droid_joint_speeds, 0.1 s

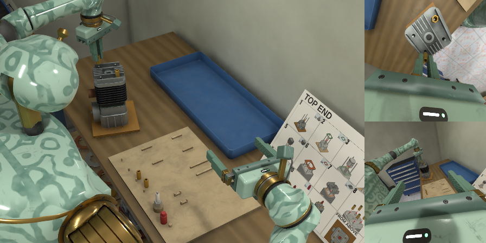R joints 25 51 5 122 -76 73 -57, 424 -199 389, 24 97 -7, 97 -24 -9, 110. L joints 105 68 -91 75 131 -118 152, 503 512 251, 0 0 -100, -97 -25 0, 12. Torso joints 311. Base. Camera -153 -722 1109, 49 60 -64, 77 -64 -1

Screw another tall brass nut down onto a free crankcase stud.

[0.01, 0.00, -0.01, 0.00, 0.00, 0.00, 0.00, 0.00, -0.04, 0.00, -0.01, 0.00, -0.04, 0.07, 0.01, 1.00, 0.000, 0.000, 0.000, 0.00]
